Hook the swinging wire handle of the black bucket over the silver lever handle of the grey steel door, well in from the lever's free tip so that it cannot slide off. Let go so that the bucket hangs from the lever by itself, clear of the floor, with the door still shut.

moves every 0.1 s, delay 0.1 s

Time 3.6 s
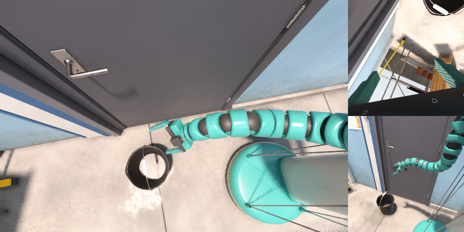C575 R480695278421561487553556437110e588658289

R487490471524481507500e488497489
R489490473522483507500e490498489
R490490474520485507500e491498490
R491491476517487506500e492498491
R493491479515488506500e493499492
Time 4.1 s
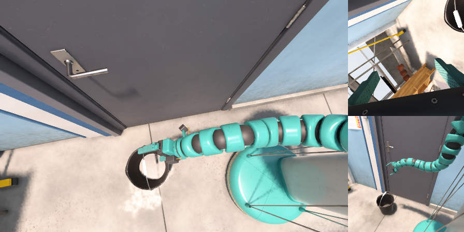C575 R473690264419556485558580484110e581657283

R495492482512490505500
R496494485510492504500
R497495488508494503500
R499497493505497502500
R501498496502499501500
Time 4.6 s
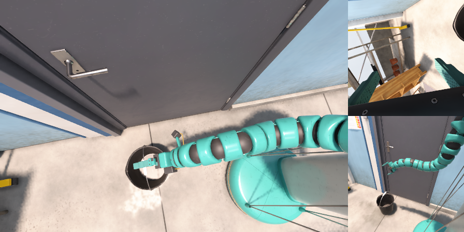C575 R470687256417553484552585509110e578656280

R501499498
Re500501498
hold
hold
hold
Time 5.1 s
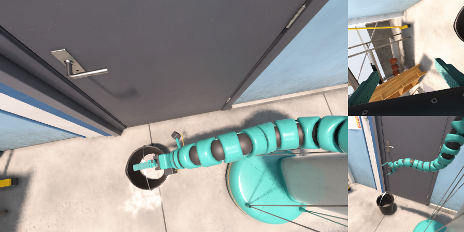C575 R470687255417553484552585510110e578656279

hold
hold
R502498499
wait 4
R501501500
R501505500e500506500
R501509499e500511500
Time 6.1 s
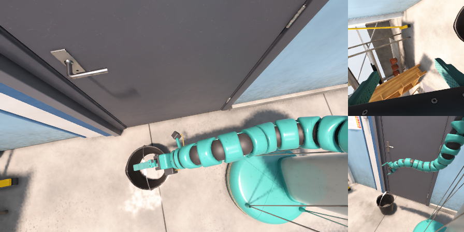C575 R471687255417553484552585510110e578656279

R501512499e499514500
R501514499e500516501
R501518500e500519501
R501521500e500521500
R501524499e500522500
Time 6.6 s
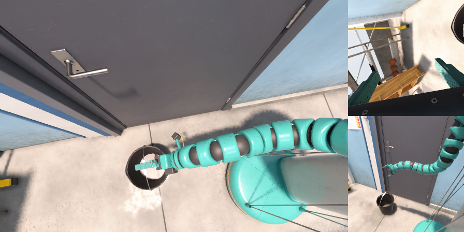C575 R471695255417553484552585510110e578664279

R501524499e500522500
R501522499e500522500
R501521500e500522500
R501521500e500522500
R501520500e500521500
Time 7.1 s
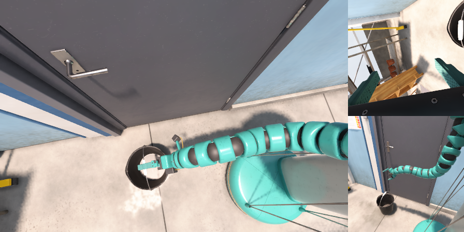C575 R471708255417553484552585510110e578675279

R501518499e499520501
R501519499e499521501
R501521499e499522500
R501522500e500522500
R501520500e500521500
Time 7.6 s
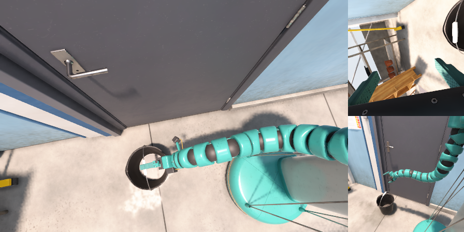C575 R471719255417553484552585510110e578687279

R501519500e499520500
R500519499e499520500
R500519499e499521500
R501520499e500522500
R501520500e500522501
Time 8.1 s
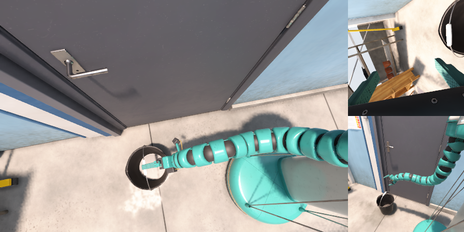C575 R470731255417553484552585510110e578700279

R501522500e500522501
R501521500e500522500
R501521499e500522500
R501520499e499522500
R501521499e500522500
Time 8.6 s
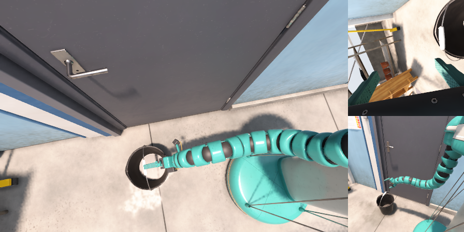C575 R471742255417553484552585510110e579710279

R501520500e500521500
R500519500e499520501
R500519500e499521501
R501522499e500523500
R501522500e500523500
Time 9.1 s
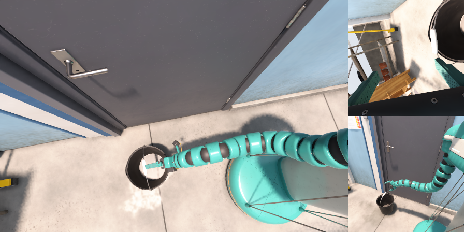C575 R471753255417553484552585510110e578721279

R501521500e500522500
R501521500e500521500
R501520499e500520500
R500518499e499520500
R500519499e499521500
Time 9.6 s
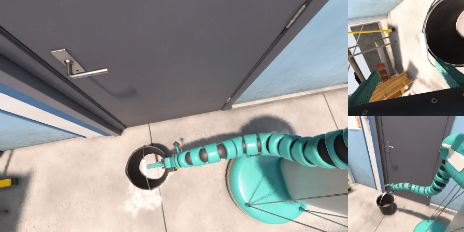C575 R471766255417553484552585510110e578734279

R501520500e500522500
R501521500e500522500
R501520500e500521501
R500519499e499520501
R500516499e499520501
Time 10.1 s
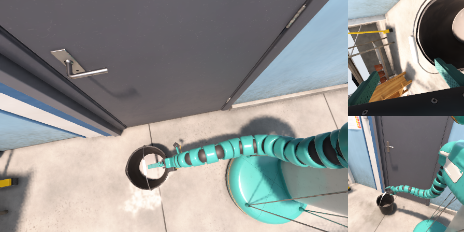C575 R471776255417553484552585510110e579744279

R501512500e499518500
R501509500e500512500
R500505500e500507500
R500502499
hold
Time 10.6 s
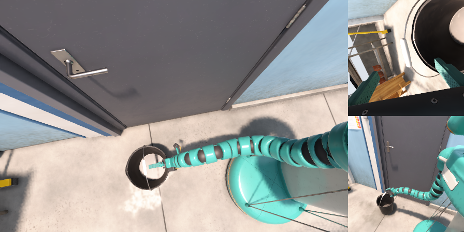C575 R471782255417553484552585510110e578752279

hold
R496502499
R491506498500500500488
R483510497
R477514497501500500463
